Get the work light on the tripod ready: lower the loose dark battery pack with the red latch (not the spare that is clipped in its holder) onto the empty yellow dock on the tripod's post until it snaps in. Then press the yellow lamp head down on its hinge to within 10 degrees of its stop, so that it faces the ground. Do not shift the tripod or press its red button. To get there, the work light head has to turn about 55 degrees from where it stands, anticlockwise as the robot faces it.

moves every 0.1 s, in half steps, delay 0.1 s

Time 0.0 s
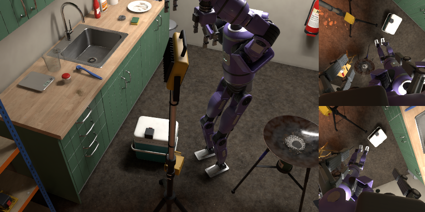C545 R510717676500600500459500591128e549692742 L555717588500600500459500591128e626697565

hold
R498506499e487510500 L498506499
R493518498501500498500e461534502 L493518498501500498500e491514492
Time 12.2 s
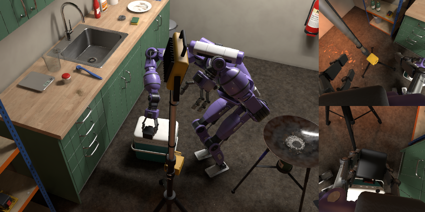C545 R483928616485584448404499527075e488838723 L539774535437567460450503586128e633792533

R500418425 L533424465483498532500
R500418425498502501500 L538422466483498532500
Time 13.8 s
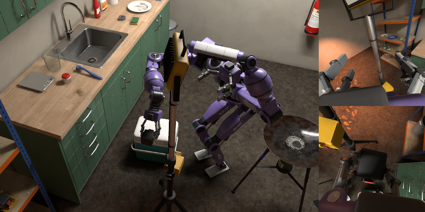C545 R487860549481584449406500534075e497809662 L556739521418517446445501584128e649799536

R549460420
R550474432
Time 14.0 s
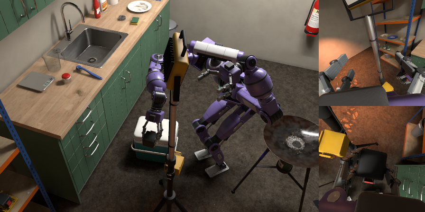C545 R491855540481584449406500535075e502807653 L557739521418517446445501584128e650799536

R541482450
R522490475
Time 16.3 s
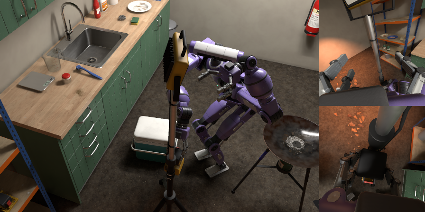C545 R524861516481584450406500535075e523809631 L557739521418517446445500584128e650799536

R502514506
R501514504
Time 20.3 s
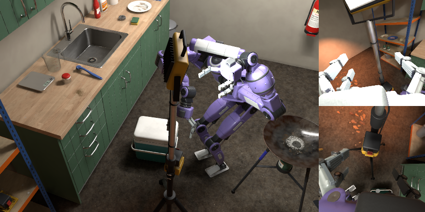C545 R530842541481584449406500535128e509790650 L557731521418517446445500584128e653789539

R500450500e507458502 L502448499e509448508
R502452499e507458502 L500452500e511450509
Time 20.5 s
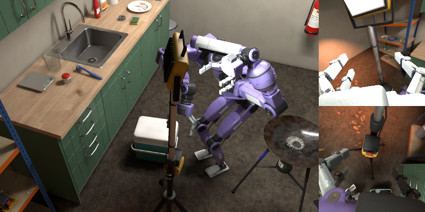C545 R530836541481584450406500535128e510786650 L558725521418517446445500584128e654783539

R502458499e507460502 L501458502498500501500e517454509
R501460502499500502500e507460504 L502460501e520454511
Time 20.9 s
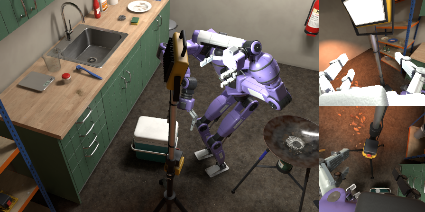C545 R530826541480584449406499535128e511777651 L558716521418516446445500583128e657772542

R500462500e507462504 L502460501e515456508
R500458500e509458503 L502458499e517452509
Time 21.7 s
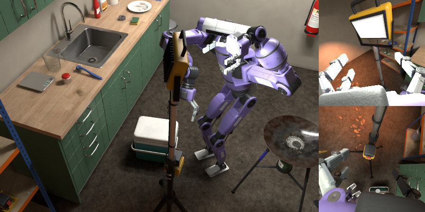C545 R530808541480584449406499535128e517757653 L559697522418516446445500583128e664751546

R500462500e519458507 L501462502e517452507
R501462502e521458508 L498462501e514452504
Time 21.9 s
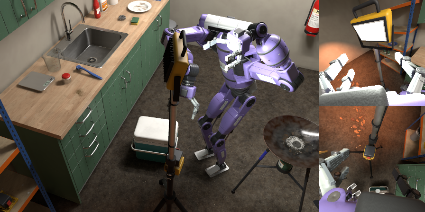C545 R531804541480584449406499535128e519753654 L559693522418516446445500583128e665745547

R500468500e525460507 L495466497e514452504
R499478498e529468506 L493476496499500498500e516454505
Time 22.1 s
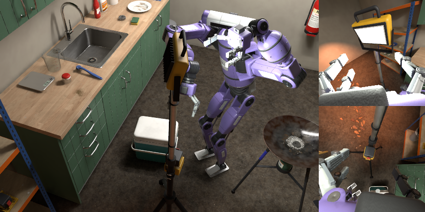C545 R531799542480584449406499535128e522748655 L559689522417516446445500584128e667740547

R498490499501500498500e525480505 L491490497e512466505
R498502499e511496503 L490502495501500498500e504482501
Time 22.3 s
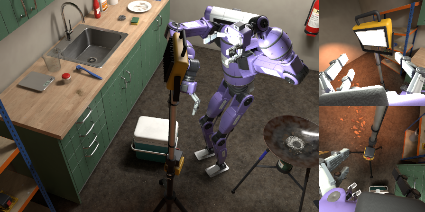C545 R530797541481584449406500535128e525745655 L558686522418516446445500584128e668736548

R498510501 L490510495
R498502499500500500500
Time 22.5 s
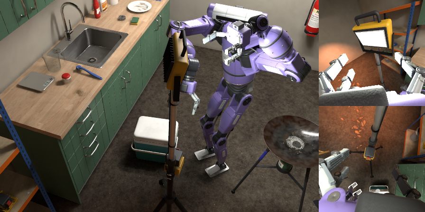C545 R530799541482585450406501535128e525747655 L557688521418518446445500584128e668735547

R498492501
L507492504
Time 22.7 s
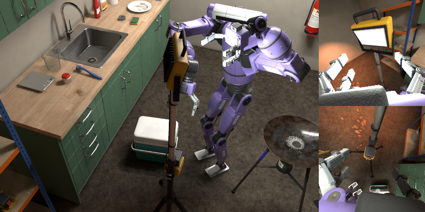C545 R530799541482585450406501535128e525747655 L556688520418518446445500584128e667735547

L505494503498500501460
L491476497499500502460
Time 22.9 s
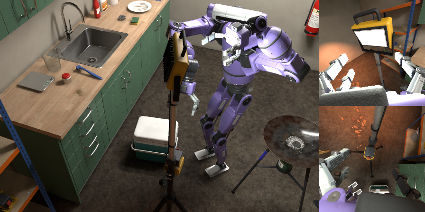C545 R530798541482585450406501535128e525746655 L557687521418517446445500584128e667735547

L477450486497500505460
L463430476497500505500
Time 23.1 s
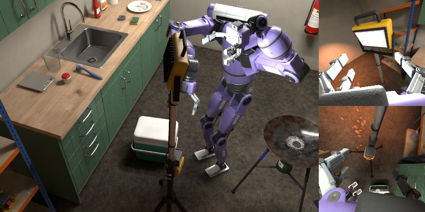C545 R530798542482584450406500535128e525746655 L556684520417516446445500584128e657738542

R498500499 L456412474496500507500
L454402479495498510460
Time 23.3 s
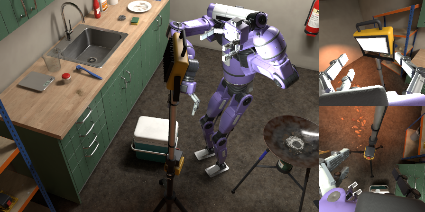C545 R530799541482585450406500535128e525746655 L551676517417515447446500584120e640739538

L459398483495498510460
L459400481495498510460
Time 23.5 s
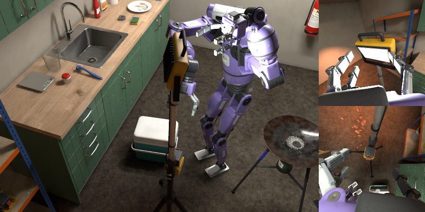C545 R530799541482585450406500535128e525746655 L546665514416511446446500584089e627734540

L457404475495498510460
L449420470494498508460
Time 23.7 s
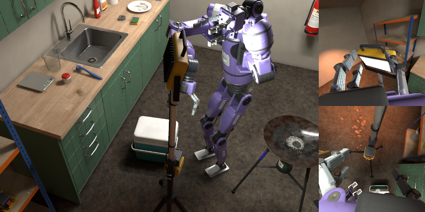C545 R530798542482585450406500535128e525746655 L542655512416508446446500584065e618728544

L444440467496498507460
L439464464497498505464
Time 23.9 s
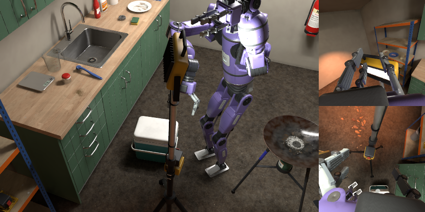C545 R530799541482585450406500535128e525746655 L536647508416506447446500584031e612722548

L436484463e474472525
Re502496501 L445498464497498503500e498478515
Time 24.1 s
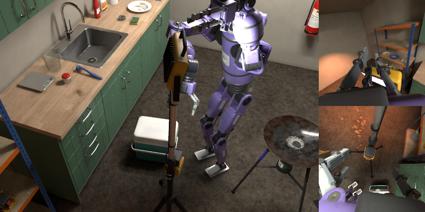C545 R530799541482585450406500535128e525746655 L528644504416506447446500584000e608718552

L462504470e507486508
L478520477e511506495
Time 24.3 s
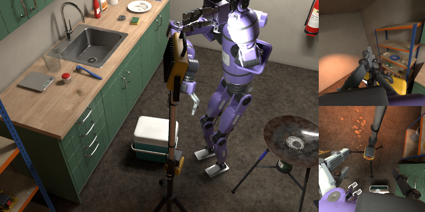C545 R530798541482584450406501535128e525746655 L523644501416505446446500584000e608716553

L497520490
L512516498
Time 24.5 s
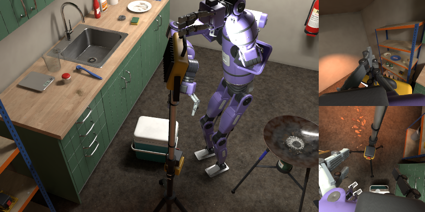C545 R530799541482585450406500535128e525746655 L521646499416504446446500584000e610718551

L518522497
L520516498
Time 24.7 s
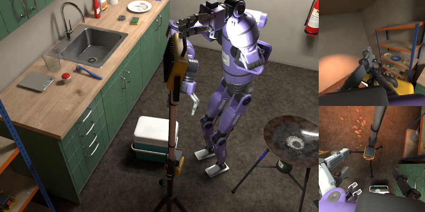C545 R530798541482585450406501535128e525746655 L522649499416504446445500584000e613720549

L522518495
L523522493
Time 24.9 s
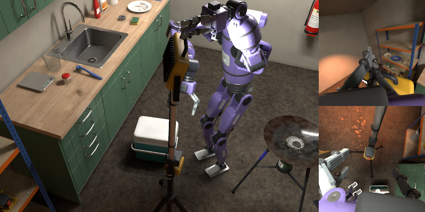C545 R530798541482584450406500535128e525746655 L525649499416502446446500584000e615722547

L523526493
L519528492
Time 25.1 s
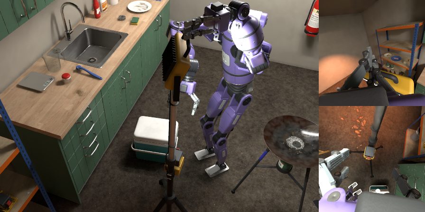C545 R530798542482584450406501535128e525746655 L528650499416502446446500584000e618724546

L514530492
L510532493
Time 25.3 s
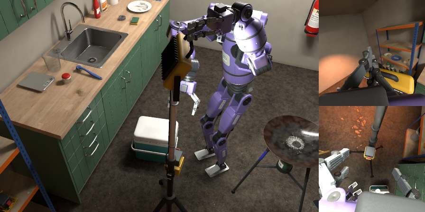C545 R530798542482584450406501535128e525746655 L531652499416502446446500584000e621725544

L510536493
L506538492
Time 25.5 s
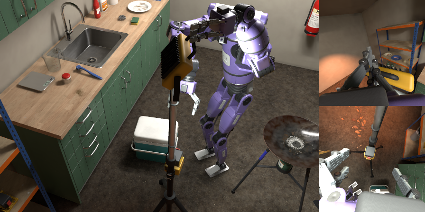C545 R531798542482584450406500535128e525746655 L533654499416502446446500584000e625727543

L501538491
L498538492
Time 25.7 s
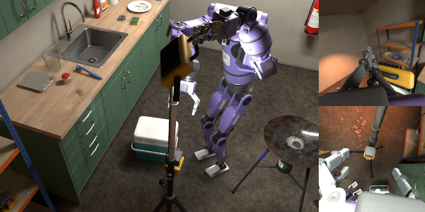C545 R531798542482584450406500535128e525746655 L536656499416502445445500584000e628729542

L494540494
L491542492
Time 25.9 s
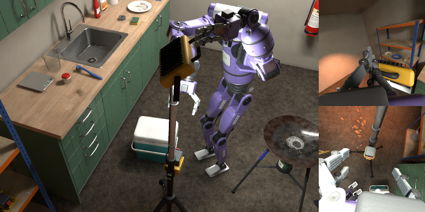C545 R531798542482584450406500535128e525746655 L538659499416502445445500584000e631731541

L491540492502500499500
L492528494
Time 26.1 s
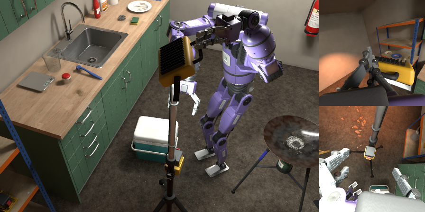C545 R531798542482584450406500535128e525746655 L538662499416503445445500584000e634732540

L490516495
hold
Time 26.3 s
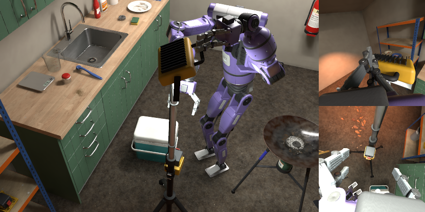C545 R530798542482584450406500535128e525746655 L539664499416503445445500584000e635733540

hold
hold
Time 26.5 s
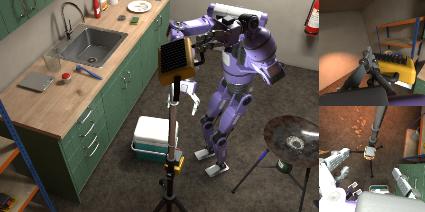C545 R530798541482584450406500535128e525746655 L538664498416503445445500584000e635733540

hold
L505486503500500500540
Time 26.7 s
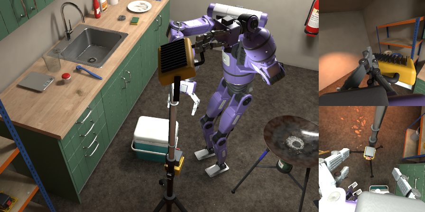C545 R530798541482584450406500535128e525746655 L538664498416503445445500584000e635733540

L518472511500500500540
L542474527500500500540
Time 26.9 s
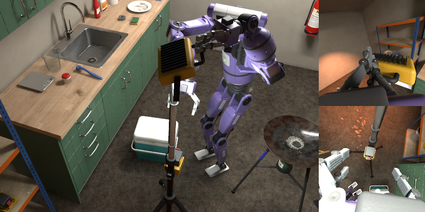C545 R530798541482585450406500535128e525746655 L539662499416503446445500584000e634732541

L563490541500500500540
L574504544501500498540
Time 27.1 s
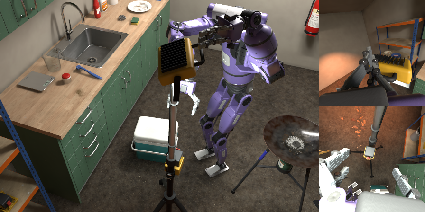C545 R530798541482585450406500535128e525746655 L544660503416503445445500584000e639732541

L572516543505500494540
L562524540506500492540
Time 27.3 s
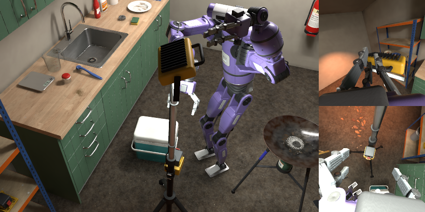C545 R530798541482584450406500535128e525746655 L553661508416504445445500584033e646733541

L555530537507500489540
L555534536509502487540
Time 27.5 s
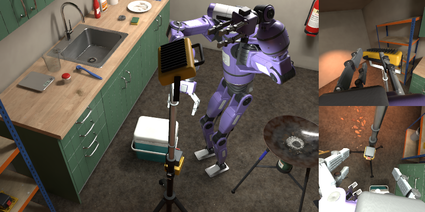C545 R530798541482585450406500535128e525746655 L559663512417508445445500583065e651733542

L559536536509502487540
L559536536507500488536
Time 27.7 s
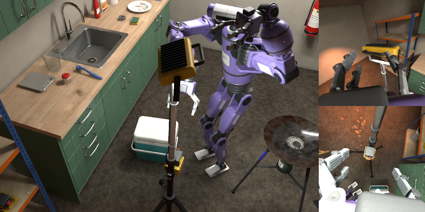C545 R530798541482585450406500535128e525746655 L565667517417513446445500584099e657734543

L557534535507500488500
L549532531507502488500
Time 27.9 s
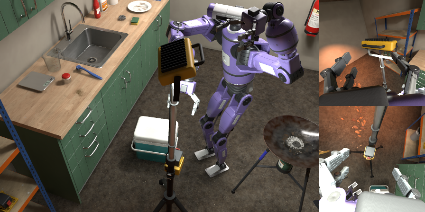C545 R530798541482584450406500535128e525746655 L572671521418517446445500583127e662735544

L539526526507502489500
L521516514
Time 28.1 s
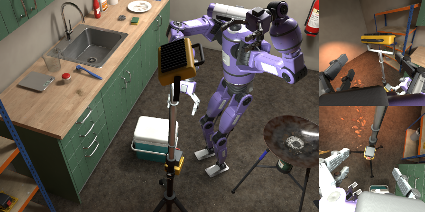C545 R530798541482584450406500535128e525746655 L578674524418522447445500584128e665736546

hold
hold
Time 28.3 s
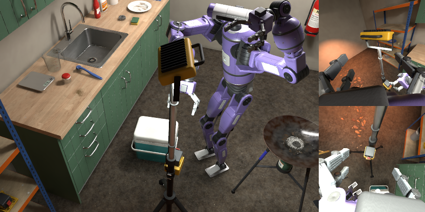C545 R530798541482584450406500535128e525746655 L580675526419523447445500584128e666736546

hold
hold
